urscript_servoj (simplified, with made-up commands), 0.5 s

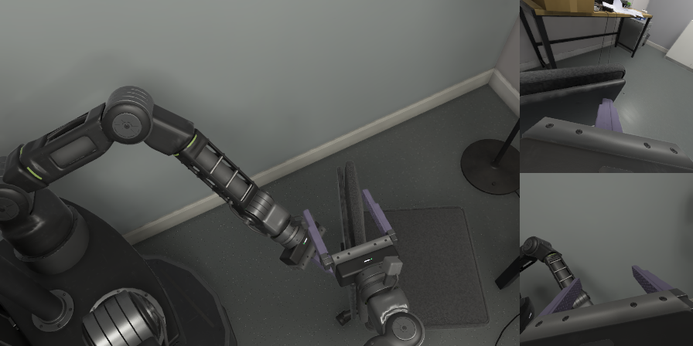R joints -82 -65 -88 97 1 66 91, 500 -311 909, 41 91 -7, 91 -41 -2, 110. L joints -28 73 12 86 131 11 3, 487 -348 627, 23 -77 -60, -96 -29 0, 0. Torso joints 363. Camera 128 -581 1859, 29 40 -87, 72 -69 -7
right: servoj([-1.4286, -1.1394, -1.5419, 1.6947, 0.0180, 1.1518, 1.5830])
right: rq_move(0)
left: servoj([-0.4831, 1.2720, 0.2171, 1.5096, 2.2806, 0.1907, 0.0590])
left: rq_move(255)
set_torso([0.363])

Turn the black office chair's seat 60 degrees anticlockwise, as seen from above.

left: servoj([-0.4354, 1.3367, 0.3289, 1.4260, 2.1677, 0.0946, 0.0724])
